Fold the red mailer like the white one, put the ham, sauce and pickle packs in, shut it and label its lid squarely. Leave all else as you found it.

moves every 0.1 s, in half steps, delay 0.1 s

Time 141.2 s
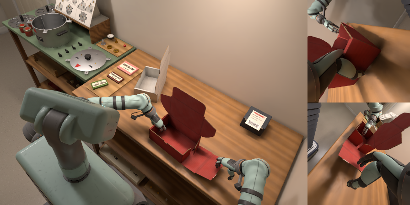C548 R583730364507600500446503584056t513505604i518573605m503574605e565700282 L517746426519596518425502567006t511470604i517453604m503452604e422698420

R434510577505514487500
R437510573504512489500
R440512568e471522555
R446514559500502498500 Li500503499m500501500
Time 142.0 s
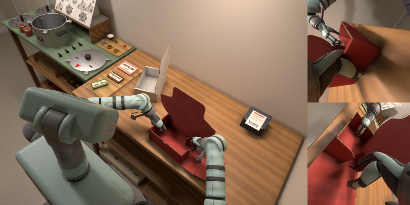C548 R561735389516599501456507589056t513505604i518573605m503574605e557706298 L517746426520596519425503567005t511470604i518453604m503451604e422698420

R539488455
R550484443500498502500
R556484433499492506500e522486451
R561484428498486510500e521482453
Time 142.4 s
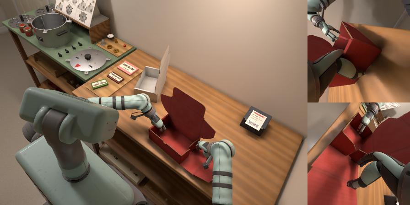C548 R569733380516599501455506589056t513505604i518573605m503574605e561704291 L517746426520596519425503567005t511470604i518453604m503451604e422698420

R560486424498482512500e525474456
R560488424497480514500e524470462
R560490424495480513500e522470472
R557498428495482513500
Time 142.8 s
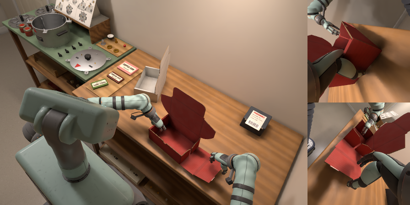C548 R584730362505600501442502581056t513505604i518573605m503574605e567698279 L517746426520596519425502567005t511470604i518453604m503451604e422698420

R541526447496486509500
R525552468497492506500
R509556483
R501548494
